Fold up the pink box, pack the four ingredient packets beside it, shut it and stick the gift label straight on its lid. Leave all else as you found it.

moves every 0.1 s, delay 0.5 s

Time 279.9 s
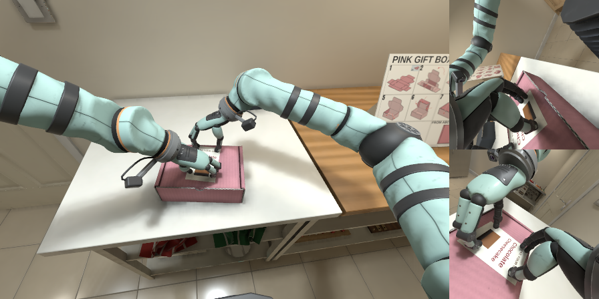C547 R488594337494598484401496511042t513512605i518566605m504567605e577561309 L485595316505596527400505504044t507489604i517433606m503433605e414505279 E492538

R499504483t505497500
R499504483t506499500 Lt515498501
R498503483i500498500m500497500
R499499489t503505500
R499496495t501509500i500496500m500495500 Lt515498500
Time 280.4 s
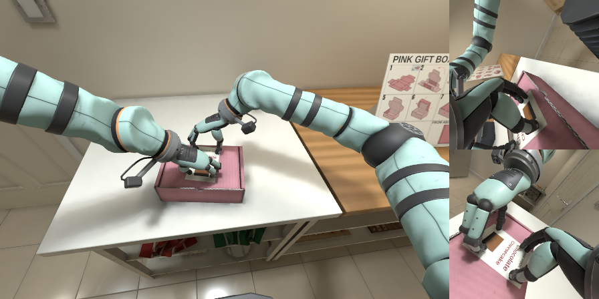C547 R487594333494598484401496511046t508508604i518566605m504568605e579561308 L485594316505596527400504504044t510490604i517433605m503433605e414504278 E492538

R499495498t500505500i500495500m500495500 Lt516497500
Rt500498500i500495500m500495500
Rt501514498i499490498m500495499
Rt500502500i500499500m500498500
Rt500505500 Li499500500
